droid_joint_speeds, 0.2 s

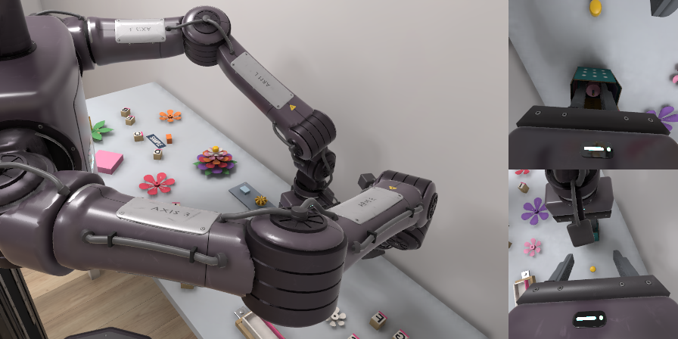R joints 96 35 -114 71 -49 43 40, 583 -114 110, -9 61 -79, 99 15 0, 75. L joints 96 -3 -123 62 -63 21 77, 552 -11 31, 0 0 -100, -99 -14 0, 26. Torso joints 724. Base. Camera 197 -615 733, 28 74 -61, 95 -30 7

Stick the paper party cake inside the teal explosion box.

[0.00, 0.00, 0.00, -0.01, 0.00, 0.00, 0.00, 0.32, 0.01, 0.01, 0.00, 0.01, -0.01, 0.01, 0.00, 0.73, 0.000, 0.000, 0.000, 0.00]
